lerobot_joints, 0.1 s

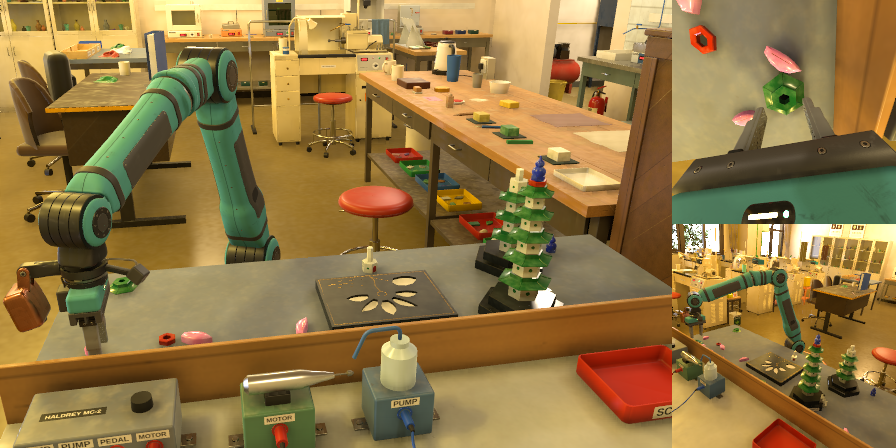R joints 14 17 92 0 70 65, 795 -179 62, 0 0 -100, 98 19 0, 51. Camera 1660 185 619, -93 3 -37, 4 100 0
{"j1.pos": 13.8, "j2.pos": 17.4, "j3.pos": 92.5, "j4.pos": 0.3, "j5.pos": 69.9, "j6.pos": 65.1, "grip.pos": 47}

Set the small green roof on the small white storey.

{"j1.pos": 13.8, "j2.pos": 17.7, "j3.pos": 93.0, "j4.pos": 0.3, "j5.pos": 69.2, "j6.pos": 71.8, "grip.pos": 47}
